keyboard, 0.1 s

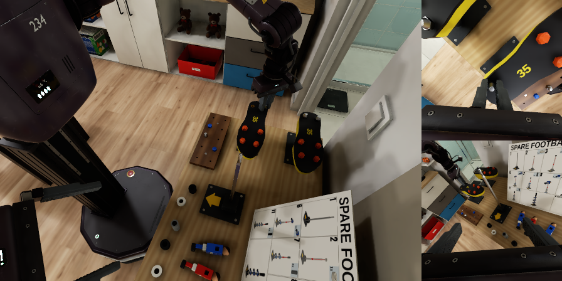R -165 335 85, 68 56 48, 36 33 -88, 110. L 186 521 526, 0 100 0, -91 0 -41, 14. Base. Camera 669, 0 81 59, 100 0 0

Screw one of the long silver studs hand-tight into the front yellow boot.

L> e6 x6
